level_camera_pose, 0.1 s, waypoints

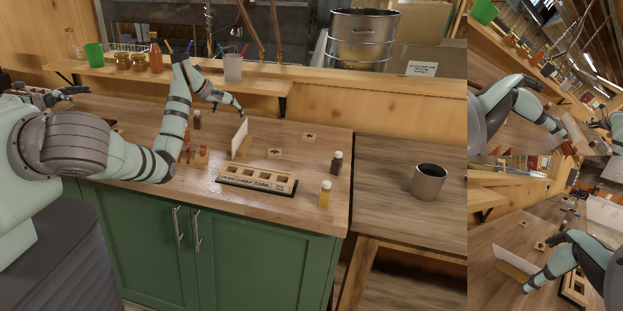R -23 415 983, 14 87 47, 96 0 -28, 81, tips 13 -11 103, 18 89 104, 3 90 105. L -531 367 1031, 98 -5 -19, -19 1 -98, 81, tips 13 10 103, 18 -89 104, 3 -89 105. Base. Camera 1494, 0 51 86, 100 0 0
R494604496514587547596500472081t500500500i500500500m500500500 L367592508598495481481501402081t500500500i500500500m500500500 B500500500

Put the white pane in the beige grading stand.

R500614512514586548596499473081
